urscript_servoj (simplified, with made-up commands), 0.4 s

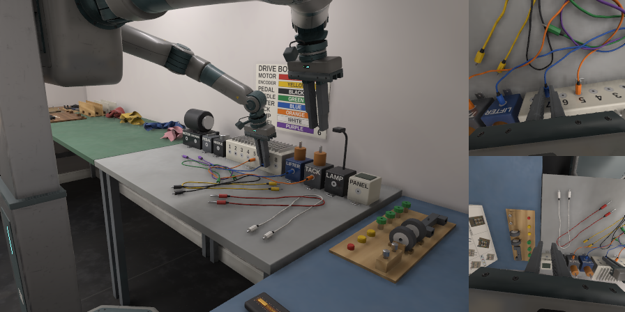R joints 107 91 -114 127 -103 74 -137, 448 -503 295, 23 -1 -97, 9 100 1, 22. L joints 72 -6 -112 54 -107 58 -109, 688 -100 46, 23 -1 -97, 1 100 0, 13. Torso joints 875. Base. Camera -279 -995 460, 64 71 -28, 74 -67 0
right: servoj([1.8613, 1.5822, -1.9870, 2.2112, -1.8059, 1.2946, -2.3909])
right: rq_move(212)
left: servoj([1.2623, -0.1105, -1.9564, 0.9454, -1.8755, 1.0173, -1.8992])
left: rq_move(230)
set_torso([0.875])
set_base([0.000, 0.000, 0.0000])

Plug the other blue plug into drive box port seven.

right: servoj([1.8608, 1.5807, -1.9877, 2.2094, -1.8056, 1.2937, -2.3910])
left: servoj([1.2614, -0.1139, -1.9574, 0.9198, -1.8864, 1.0000, -1.9109])
left: rq_move(241)
